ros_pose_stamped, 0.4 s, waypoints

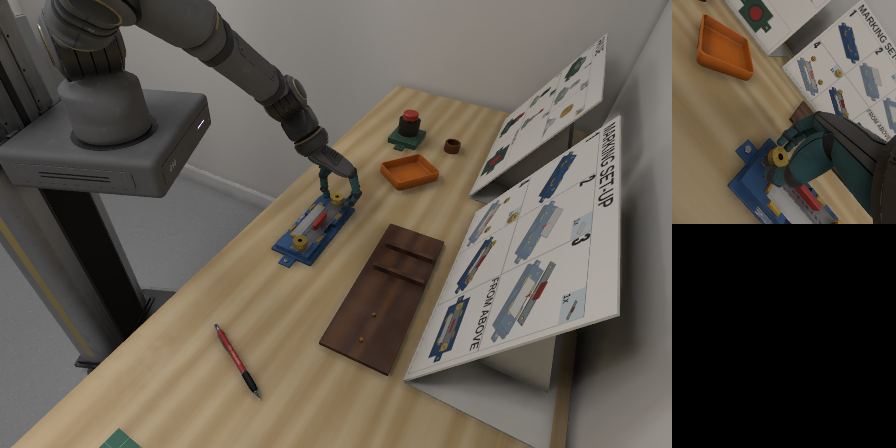R 486 -12 36, -1 0 -100, 95 -30 -1, 33, tips 12 16 104, 18 62 105, 3 63 105. Camera 512 -654 539, -3 74 -67, 100 8 4
pose: {position: {x: 0.4857, y: -0.0116, z: 0.0362}, orientation: {x: -0.808, y: -0.590, z: 0.003, w: 0.002}}
gripper: {position: 0.0331}
thumb: {thumb_x: 0.0121, thumb_y: 0.0165, thumb_z: 0.1045}
index: {index_x: 0.0176, index_y: 0.0617, index_z: 0.1049}
middle: {middle_x: 0.0032, middle_y: 0.0627, middle_z: 0.1050}

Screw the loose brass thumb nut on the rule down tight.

pose: {position: {x: 0.4826, y: -0.0123, z: 0.0373}, orientation: {x: -0.360, y: -0.933, z: -0.004, w: -0.001}}
gripper: {position: 0.0333}
thumb: {thumb_x: 0.0122, thumb_y: 0.0165, thumb_z: 0.1045}
index: {index_x: 0.0176, index_y: 0.0616, index_z: 0.1049}
middle: {middle_x: 0.0032, middle_y: 0.0627, middle_z: 0.1049}
